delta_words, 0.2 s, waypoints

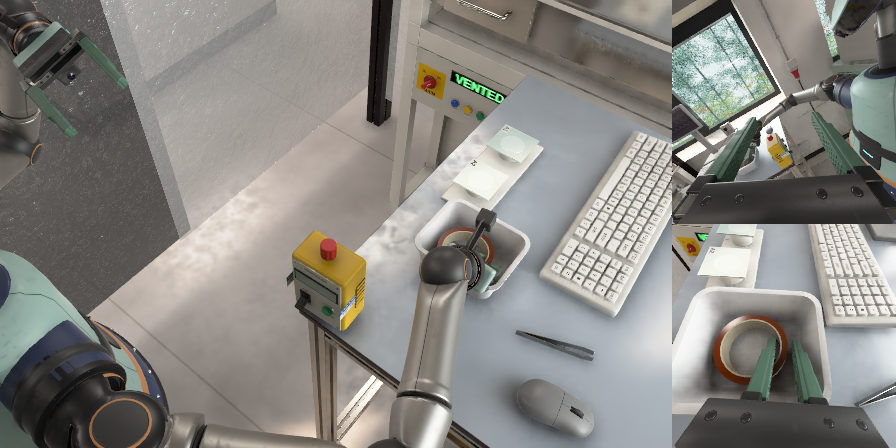R 255 866 591, 47 71 53, 74 1 -67, 23. L -316 535 618, 66 7 -75, -71 39 -59, 80. Camera 1888, 0 79 62, 100 0 0

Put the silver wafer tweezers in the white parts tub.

R left 3 up 24 near 3 cw 1 open 17
